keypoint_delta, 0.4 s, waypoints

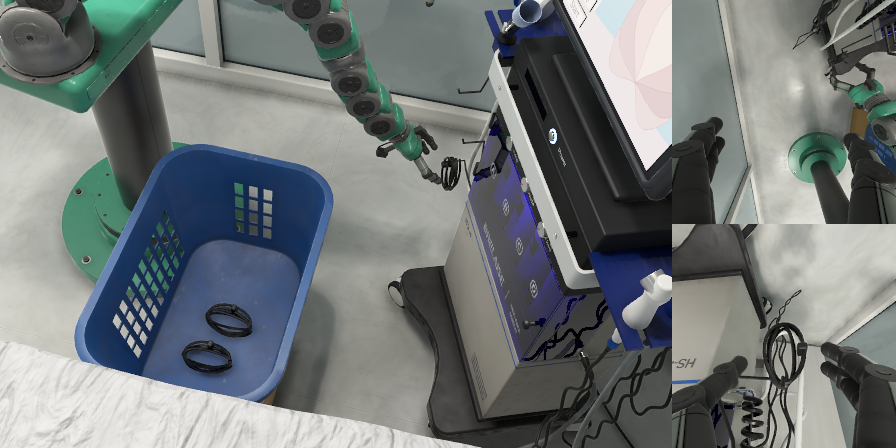R 302 1315 1089, 63 77 6, -10 1 99, 80, tips 0 -49 145, 12 48 147, -12 48 147. L 279 975 1334, 0 100 0, -32 0 -95, 126, tips 0 75 145, 12 -74 147, -12 -74 147. Camera 1779, 4 82 57, 100 -5 0

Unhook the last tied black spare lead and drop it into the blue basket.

R535526505500499503501500494t500500500i500499500m500498500 L500500500
